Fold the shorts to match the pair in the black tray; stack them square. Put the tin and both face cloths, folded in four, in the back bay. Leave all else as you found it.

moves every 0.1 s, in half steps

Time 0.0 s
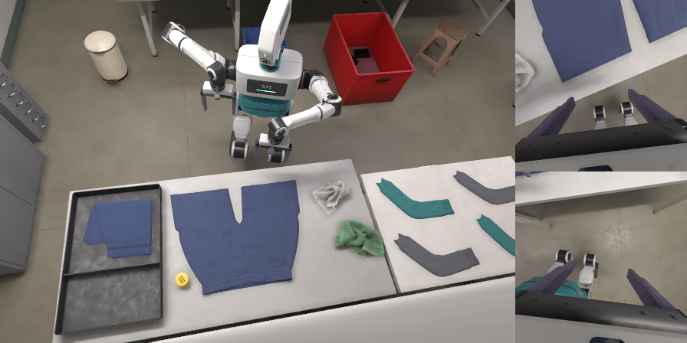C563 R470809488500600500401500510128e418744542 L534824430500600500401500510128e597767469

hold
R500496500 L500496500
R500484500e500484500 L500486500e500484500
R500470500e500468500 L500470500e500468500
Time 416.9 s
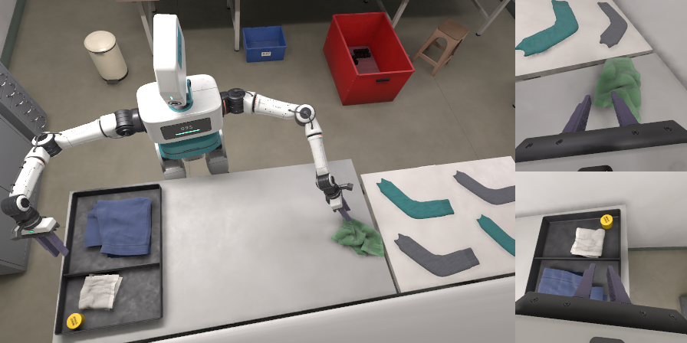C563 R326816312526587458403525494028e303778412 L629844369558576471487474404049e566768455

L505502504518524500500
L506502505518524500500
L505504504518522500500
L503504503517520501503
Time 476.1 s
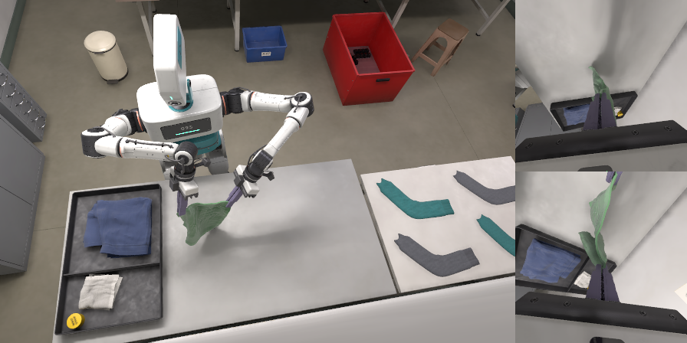C563 R444773342486590459553472420003e381720382 L486800361454581464538481409003e558743449

R487512503502508491500 L517474504501496477500
R487514503502508491500 L514474501502496478500
R486514501503508490500 L513474500502496476500
R487512500503506490500 L510474500502496476500
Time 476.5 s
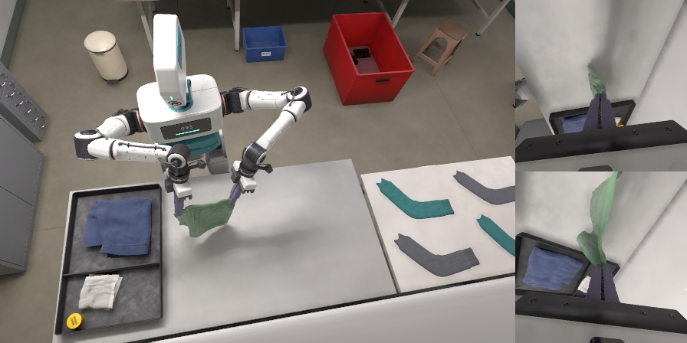C563 R441776342490592461546470417003e375721380 L489794362471589464536476410003e553734447

R486512501502506491500 L508472499501496477500
R487514503500508490500 L507472501501496477500e465456495
R487514503500508490500 L507472501501496477500
R486514501502506491500 L506472499501496477500
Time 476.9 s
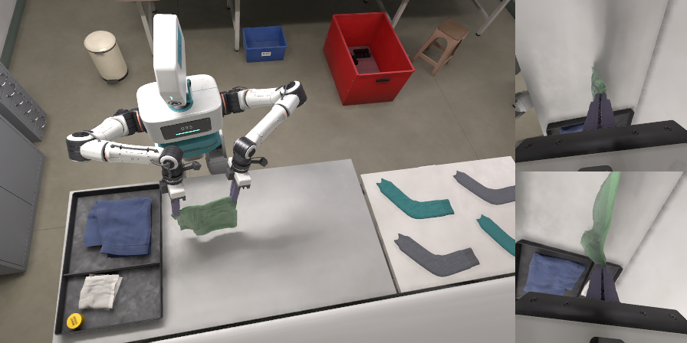C563 R438779343495592462540467414003e369723379 L491788362487593465535471411003e546725446

R489514501503506490500 L507474498499496479500
R490514502502506491500 L507478498500496482500
R492512504502506494500 L506480499500496484500
R494508501501504496500 L503484500500498487500
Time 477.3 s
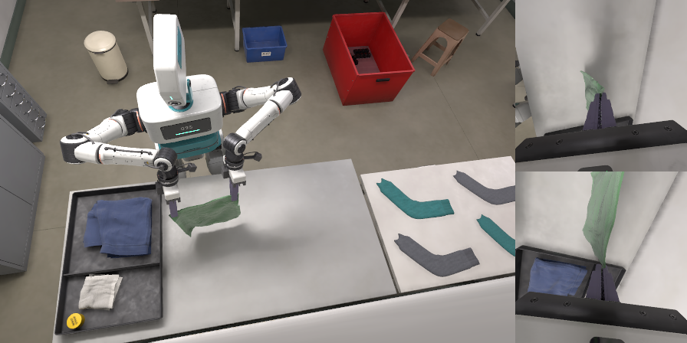C563 R437782343499593464534467412003e364725378 L492783362501594465533466412003e539719444

R496506499501502496500 L501490498501500493500
R497504500 L501496498500500497500
hold
hold
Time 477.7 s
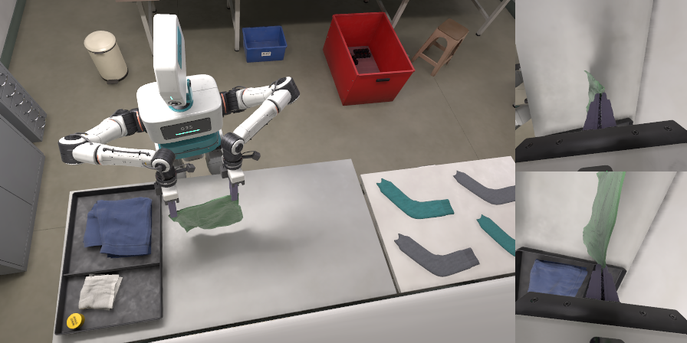C563 R436782343500593464534466412003e362726378 L492782361503594465533466412003e537718444

hold
hold
hold
hold
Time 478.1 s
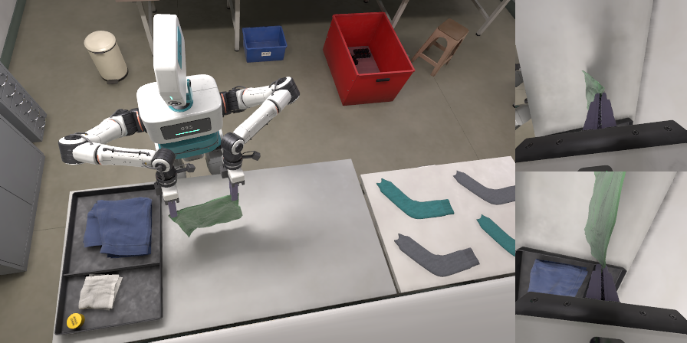C563 R436782343500593464534466412003e362726378 L492782361503594465533466412003e537718444

hold
hold
hold
hold
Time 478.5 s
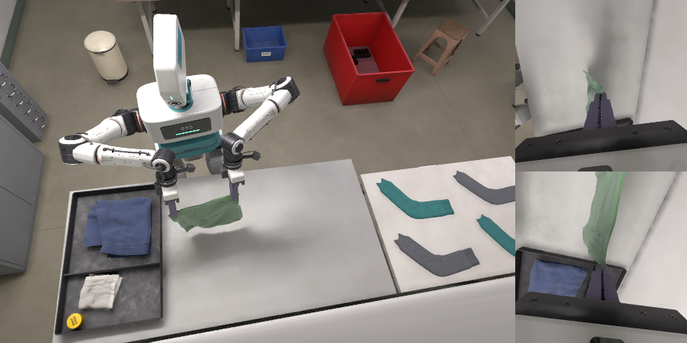C563 R436782343500593464534466412003e362726378 L492782361503594465533466412003e537718444

hold
hold
hold
hold
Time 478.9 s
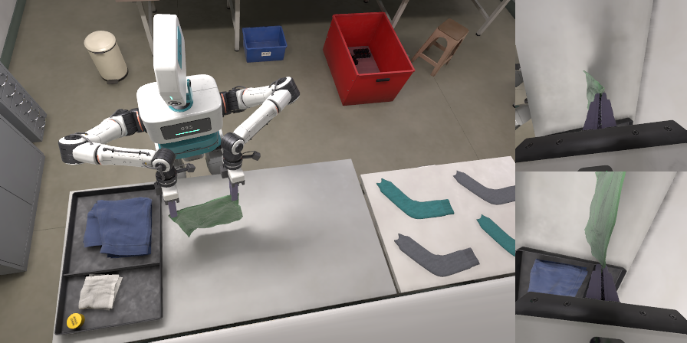C563 R436782343500593464534466412003e362726378 L492782361503594465533466412003e537718444

hold
hold
hold
hold
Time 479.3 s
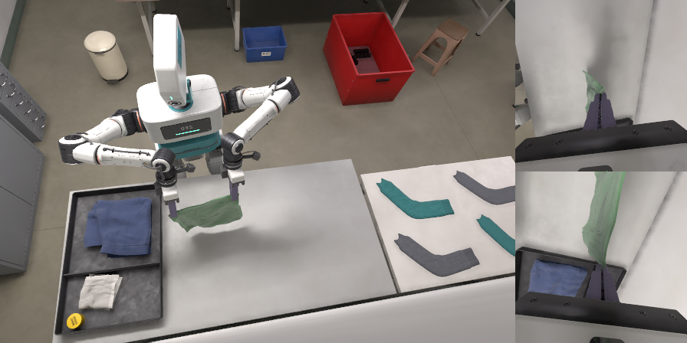C563 R436782343500593464534466412003e362726378 L492782361503594465533466412003e537718444

hold
hold
hold
hold
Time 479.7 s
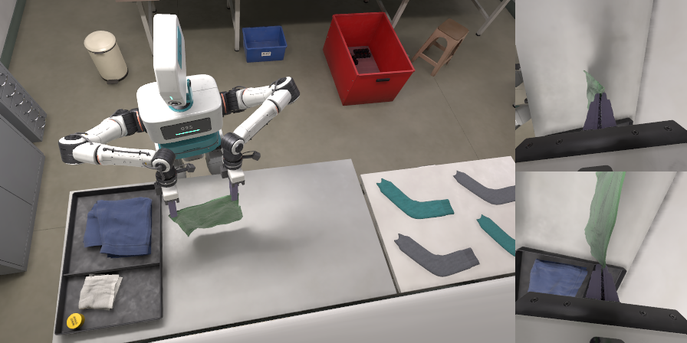C563 R436782343500593464534466412003e362726378 L492782361503594465533466412003e537718444

hold
hold
hold
hold
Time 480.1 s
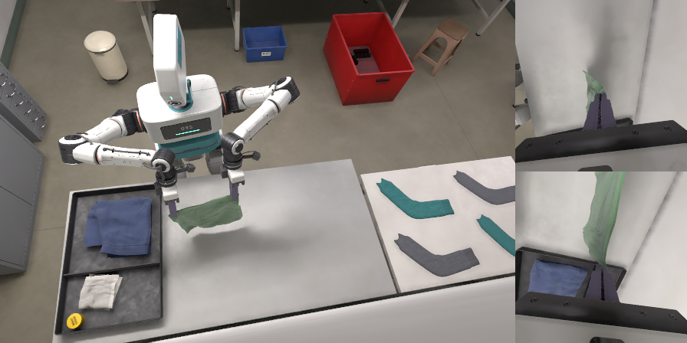C563 R436782343500593464534466412003e362726378 L492782361503594465533466412003e537718444

hold
hold
hold
hold
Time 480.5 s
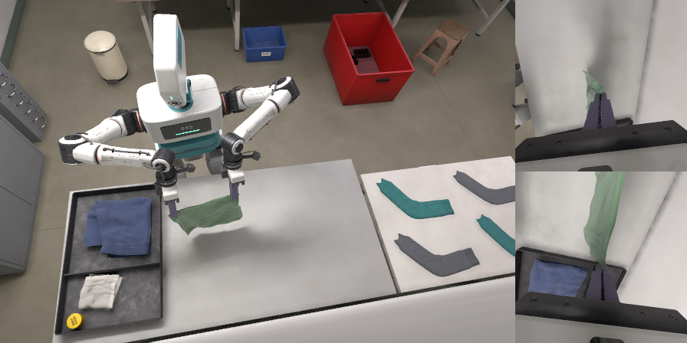C563 R436782343500593464534466412003e362726378 L492782361503594465533466412003e537718444

hold
hold
hold
hold
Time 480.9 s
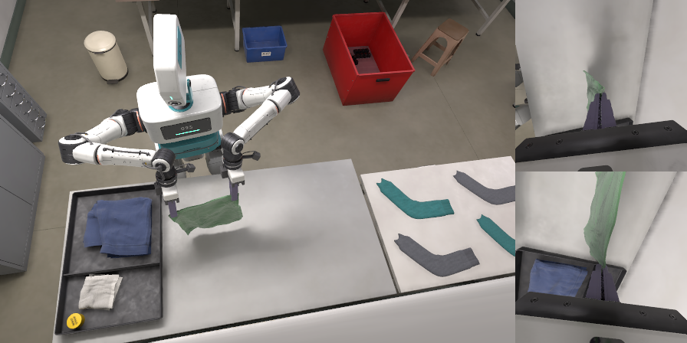C563 R436782343500593464534466412003e362726378 L492782361503594465533466412003e537718444

hold
hold
hold
hold
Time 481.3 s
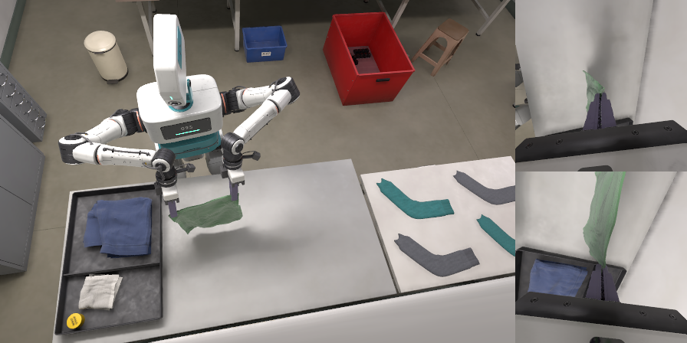C563 R436782343500593464534466412003e362726378 L492782361503594465533466412003e537718444

hold
hold
hold
hold
R501504496 L501506498498500499500
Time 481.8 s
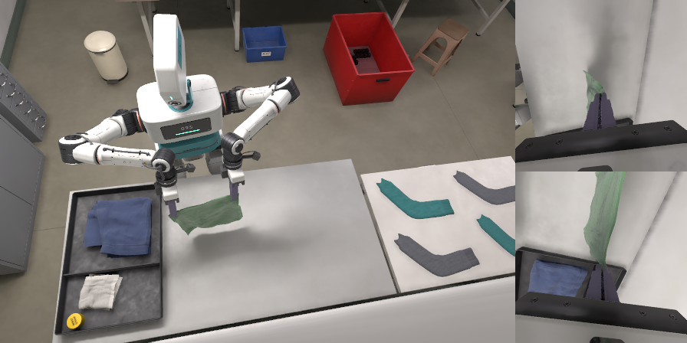C563 R436782343500593464534466412003e362726378 L492782361503594465533466412003e537718444

R502508491497502500500 L504512493
R503514487496500499500 L506518487497500497500
R504518483496500499500e500502497 L508524484496500499500
R506522477497500497500e503504497 L508530481494500498500
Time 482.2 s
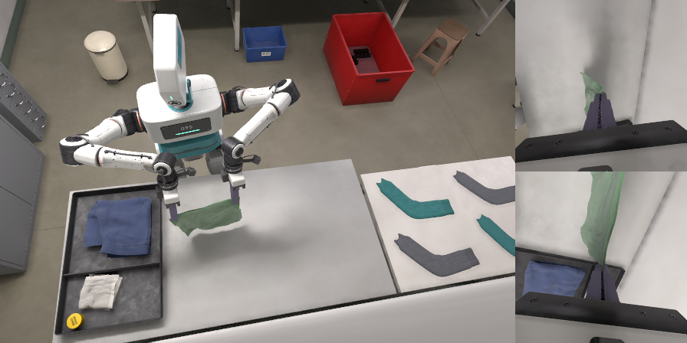C563 R437786340500592462533464413003e363727377 L493787358504593463532464413003e537719442

R509526474494500498500 L510534475494500498500
R508534468494500498500 L510540469494500498500
R510538466494500498500 L512542466494500498500e497510482
R511540465494500498500 L512540466496500499500e495510481
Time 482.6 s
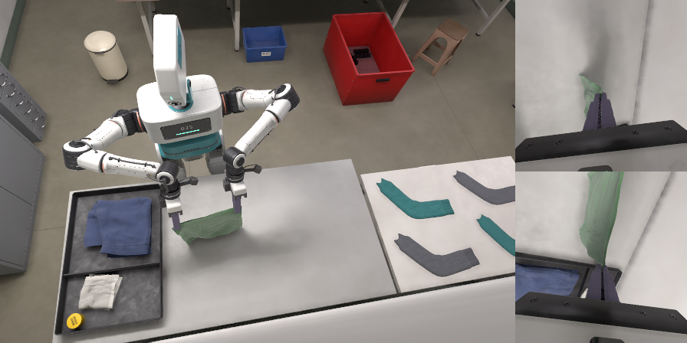C563 R439794333501591458533460414003e364730375 L496796352506591460532460414003e537722438

R512540466 L511538465496500499500
R512538463495500496500 L512538463494500498500
R513540462494500498500 L512538463493498499500
R512538463494500498500 L512538463
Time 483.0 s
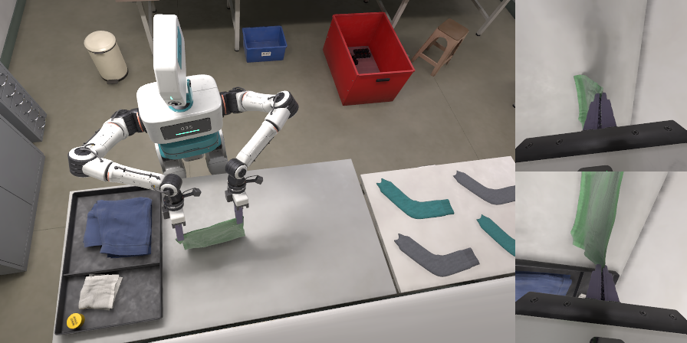C563 R442802325502590456533457416003e367735372 L498804344506590457532457416003e537725433

R512538463494498498500 L515536463494500498500
R512538460 L513536462494500498500
R513536462496500499500e519516490 L512534463494500498500
R515534460494500498500 L513534462494500498500e499526476
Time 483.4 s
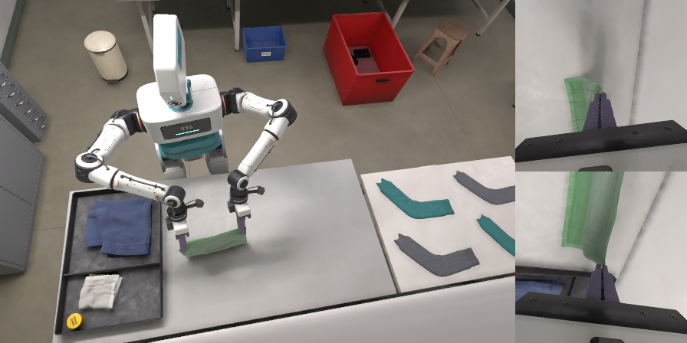C563 R445811316504588453533454417003e370739369 L501812335508588454531454417003e535730427

R515534460493500496500 L513532462493500499500e505536475
R513534459493500496500 L513532459493500499500e502534476
R513532459494498498500 L514530457493500496500e495526475
R514532457494498498500 L514530457493498496500
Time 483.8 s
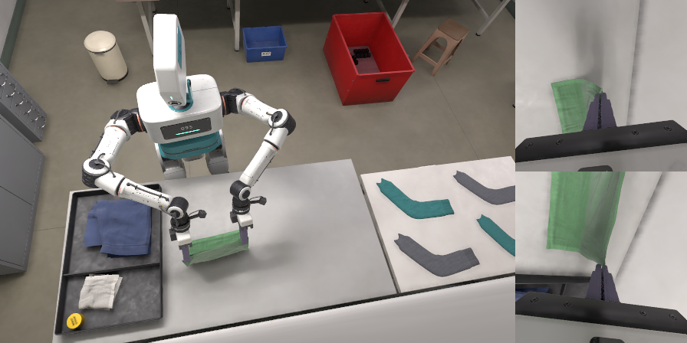C563 R448818307505586449533451419003e374744367 L504820326509586450531450419003e535737422

R514530455493500496500 L514530457493498499500
R516530456491500498500 L514528457494500498500e497536479
R514528455493498499500 L516526456493500496500e499542479
R514526455494498498500 L516526456
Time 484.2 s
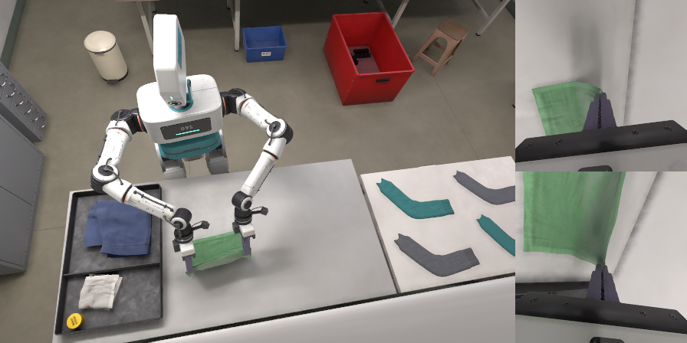C563 R451825297507584446533447422003e379751365 L507826317510584447531446422003e534745416

R515524453494500498500 L515524453493500499500
R515524453494500498500 L515522453491500498500
R517522452493500496500 L515520453
R517518452493498496500 L517518452494500498500
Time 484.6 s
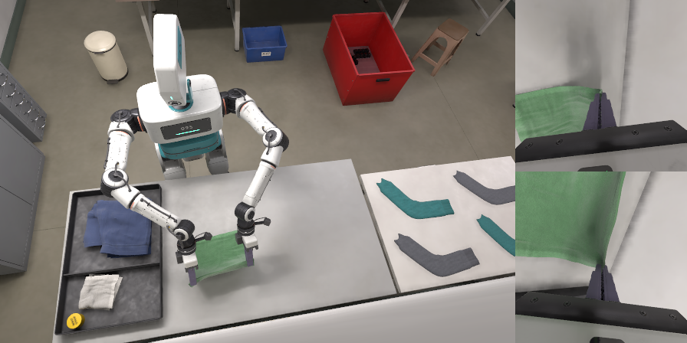C563 R454830286508581442532443424003e386758363 L511831306511582444530443424003e531752411

R517516452493498496500 L517514452491500498500
R517512452491500498500e536524504 L517510454491498498500
R516508456491500498500e535520505 L516506456493498496500
R513504462493500496500 L513504462493500496500
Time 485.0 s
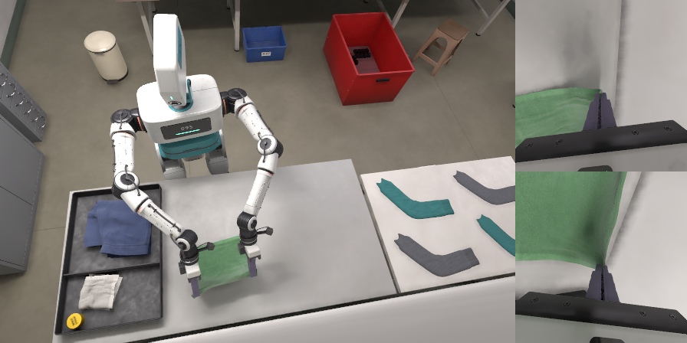C563 R458833276510578438531439427003e393764364 L514833296513579440530439427003e526759407

R510502466494500498500 L511502468493500496500
R508502475496498499500 L508502475
R507500482496498499500 L507500482496498499500
L502500491
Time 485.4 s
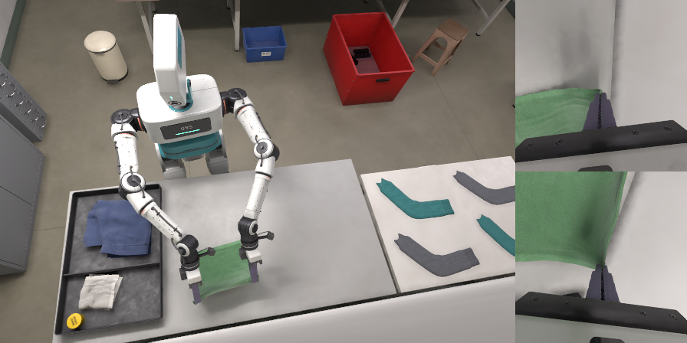C563 R459833271511576437531437429003e398768365 L516834291514576437529436429003e523763405

hold
hold
hold
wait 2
R499500504 L500498503
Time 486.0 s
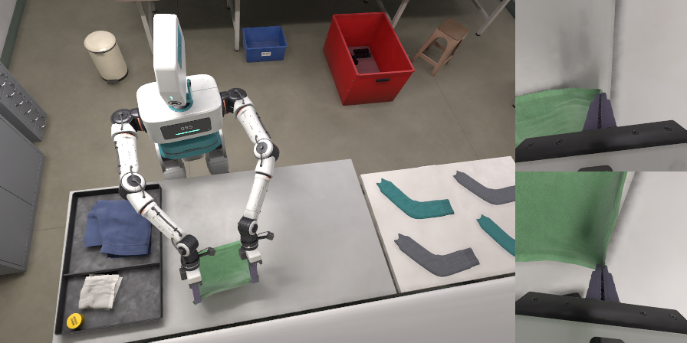C563 R459833272511576436531437429003e398768365 L516834291514576437529436429003e523763404

R495500512 L498496509500502500500
R493498521500502500500 L497496516
R491498526 L496496520502502501500
R490498534502502501500 L496496527502502501500
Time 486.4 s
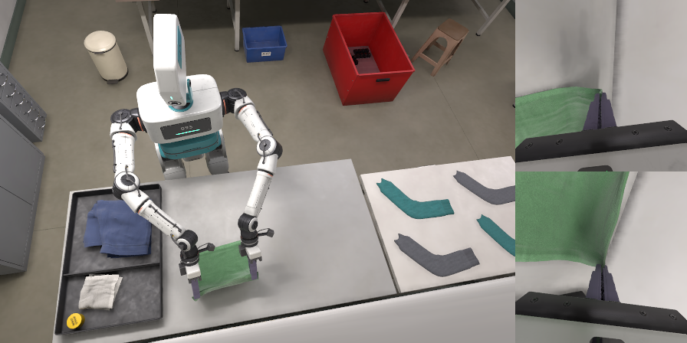C563 R458833276510576436531437429003e393765364 L515833295513577437529437428003e526760406

R488498540502504501500 L493496533502504501500
R487500541502504501500e474474500 L492498535503504500500
R487500541503502500500e474474500 L492498535
R485500540503502500500e474478500 L492500535502502501500
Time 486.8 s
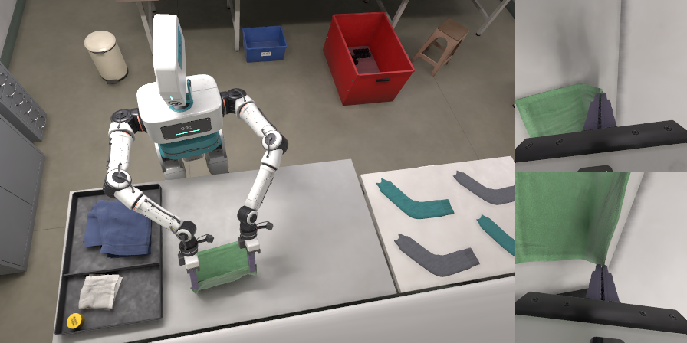C563 R455832286509577437530438428003e387759363 L513832303511578438527438427003e531755410

R487500541e479478501 L494502536502502501500
R488504540500502500500 L492504538500502500500
R488508540497502500500 L489506538498500499500e526500519
R487512538496500499500 L489510538496500499500
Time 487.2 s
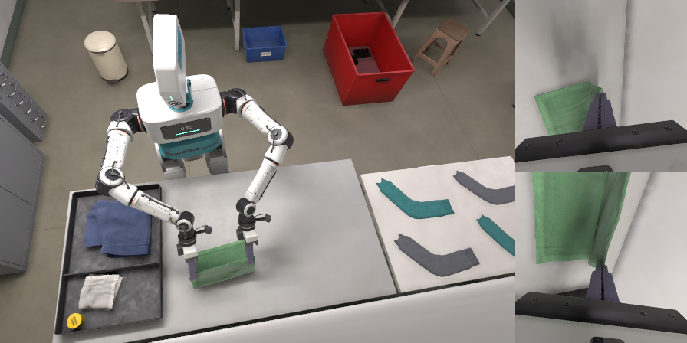C563 R453834295508577436529437428003e383755364 L511833311511577437527437427003e536753414

R487514538496500499500 L491514536496500499500
R488514537496500499500 L489516535496500499500
R489516535496500499500 L491518536496498499500
R490520534494500498500 L493520533494498498500
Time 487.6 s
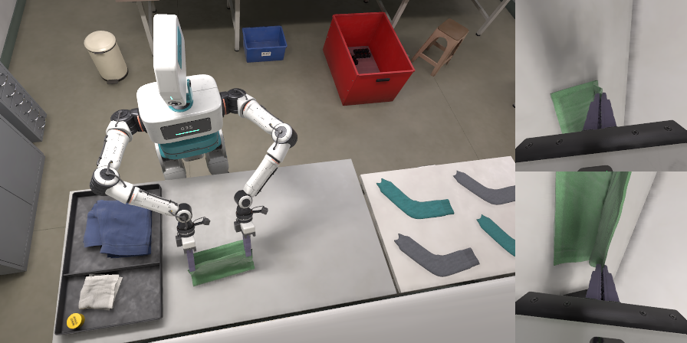C563 R450837303510574434528434430003e378754364 L509837319512575435527434430003e540753418

R490524531494500498500 L493522531494500498500
R490528531494500498500 L491526529494500498500
R491528529494500498500 L493530528494500498500
R490528528496500499500 L493530528494500498500
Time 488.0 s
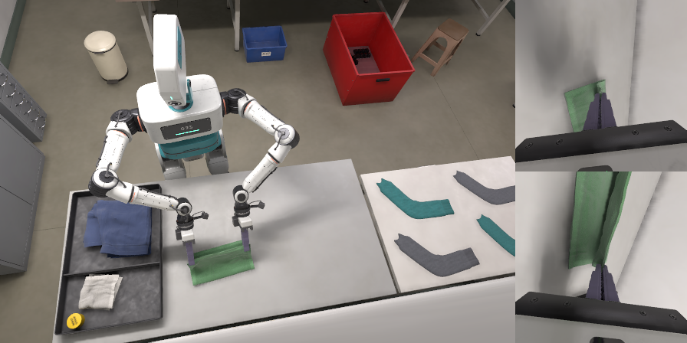C563 R448843310511571430527431433003e377757363 L507843326513571431525431433003e543757419

R491530529494498501500e503510497 L493528528494500498500e506518502
R490530528493498499500 L491528526
R493528528 L494528526496498499500
R494526523498500499500e495526496 L495526522
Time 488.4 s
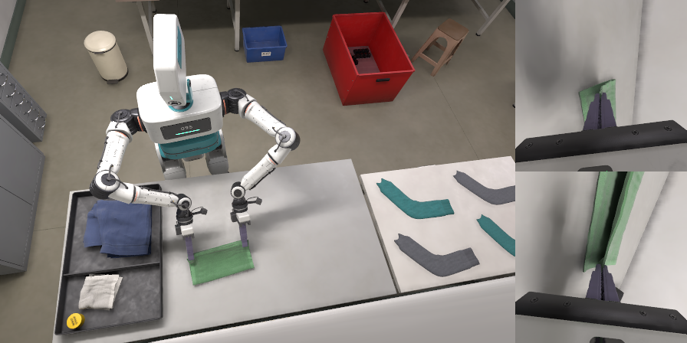C563 R447849316512569428528428436003e377760362 L505849332514569429525428435003e545762420

R495520519497500500500e488534495 L495522519497500497500
R494516513e493530496 L497516513
R497512510498500499500 L498512509
L501506506
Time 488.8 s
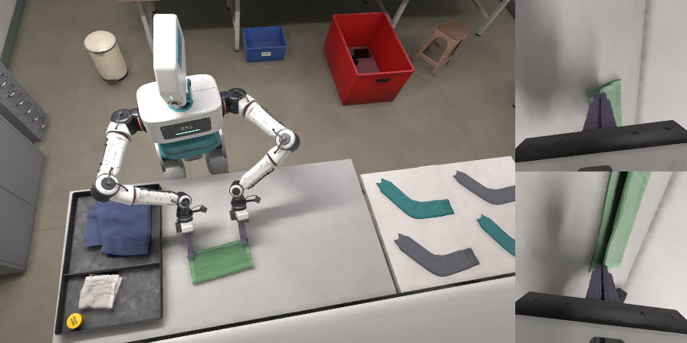C563 R446852319512568427527427437003e375765362 L504853334514568428524427436003e545765420

hold
R497500500
hold
L500500500497500500500
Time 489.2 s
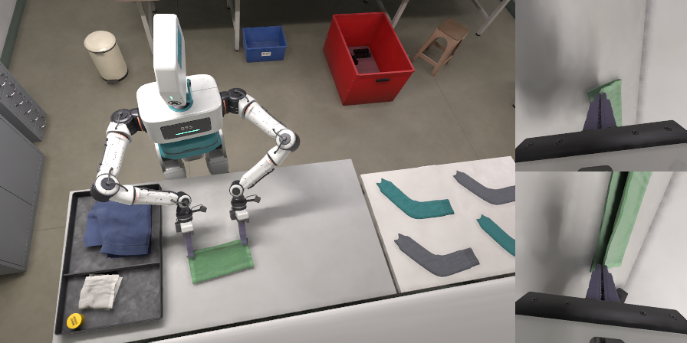C563 R446853319512568428527427437003e375766362 L504852334514568428524427436003e545765420

R500500500500500500510 L500500500499500502510
R500498500499500502507 L500498500500500500507
R498498499497500500515 L501496498498498499515
R498498499
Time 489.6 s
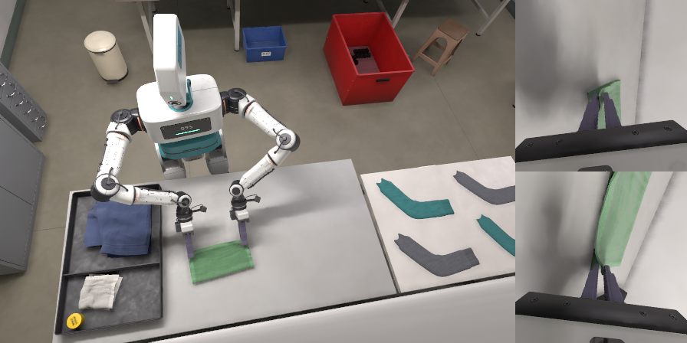C563 R445852319512567427527427437013e375766362 L505852334515568428525427437010e545765420

R499498502500500500500
L499498502
R502498501 L497498503
R500498503 L499496502
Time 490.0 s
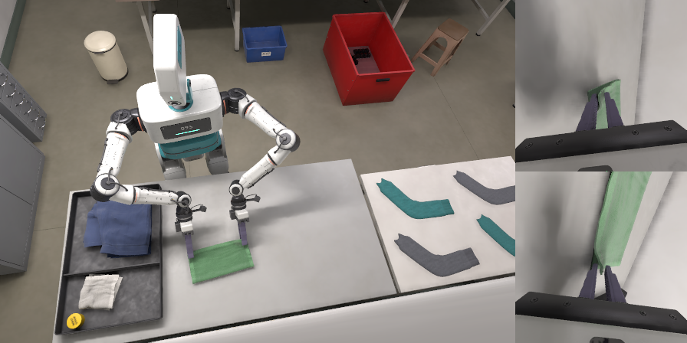C563 R445852319512567427527427437018e375765362 L504852335515568428525427437018e546765420

R500496503
L499498502
R499498504 L499498504
R495498512 L497496513
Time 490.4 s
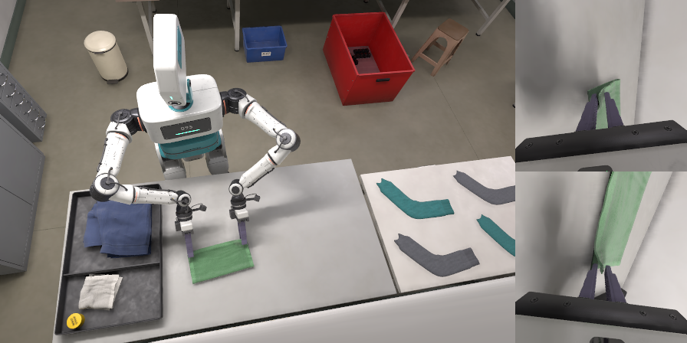C563 R445851320512567427528427437018e375765362 L504851335515568428525427437018e546765420

R495496519 L495496519
R495496522 L493496521
R494496523 L494496523
R494496523 L494496523
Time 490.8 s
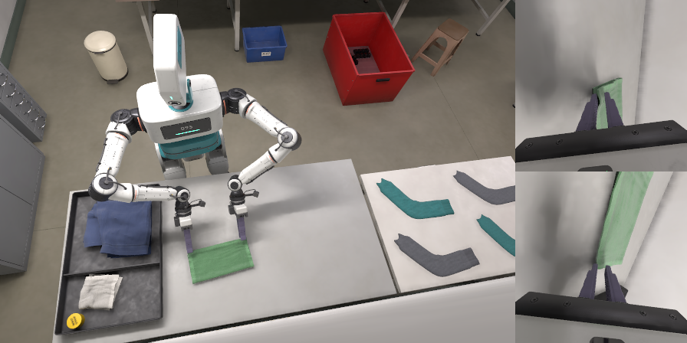C563 R444850325512567427528427437018e374765362 L503850340515568428525427437018e547765422

R494496523 L494496523
R493496521 L495496522e502492504
R493496518e502492501 L495496519
R495498512 L495498512
